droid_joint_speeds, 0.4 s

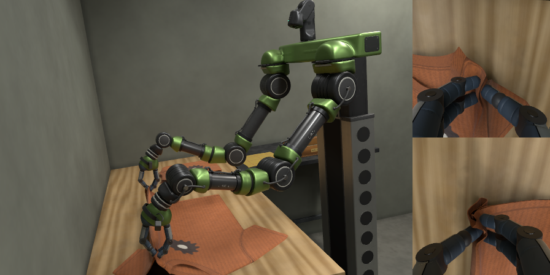R joints 9 32 85 8 -69 168, 729 -309 109, 13 -2 -99, -99 -5 -13, 0, tips 0 -6 144, 12 6 146, -12 6 146. L joints 10 44 64 17 -62 157, 798 308 110, 14 -1 -99, 97 -20 14, 0, tips 0 8 145, 12 -9 146, -12 -9 146. Torso joints 561. Base. Camera 893 1325 646, -27 -94 -20, -95 30 -12

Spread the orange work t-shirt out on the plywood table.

[0.01, 0.04, 0.31, 0.01, -0.06, 0.01, 1.00, 0.000, 0.000, 0.000, 0.000, 0.000, 0.000, 0.000, 0.000, 0.000, 0.02, -0.02, 0.38, 0.08, -0.07, 0.05, 1.00, 0.000, 0.000, 0.000, 0.000, 0.000, 0.000, 0.000, 0.000, 0.000, 0.000, 0.000, 0.000, 0.000]
